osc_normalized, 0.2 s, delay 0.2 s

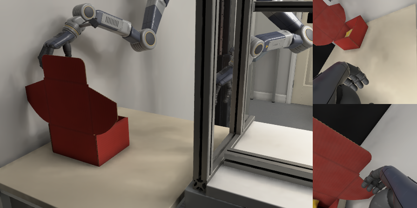R 698 -297 297, 20 0 -98, 96 -20 19, 44, tips 15 17 124, 21 76 126, 4 76 125, -12 77 122, -28 79 109. L 345 172 143, 0 0 -100, -67 74 0, 39, tips 14 -20 124, 21 -74 125, 4 -74 125, -13 -74 122, -28 -77 109. Base. Camera 1452 559 549, -81 -49 -34, -51 86 -3

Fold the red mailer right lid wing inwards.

[0.098, -0.023, 0.009, 0.017, -0.022, -0.014, 0.06, 0.000, 0.000, 0.000, 0.000, 0.000, 0.000, 0.000, 0.000, 0.000, 0.000, 0.000, 0.000, 0.000, 0.000, 0.000, 0.000, 0.000, 0.000, 0.000, 0.000, 0.000, 0.18, 0.000, 0.000, 0.000, 0.000, 0.000, 0.000, 0.000, 0.000, 0.000, 0.000, 0.000, 0.000, 0.000, 0.000, 0.000, 0.000, 0.000, 0.000]
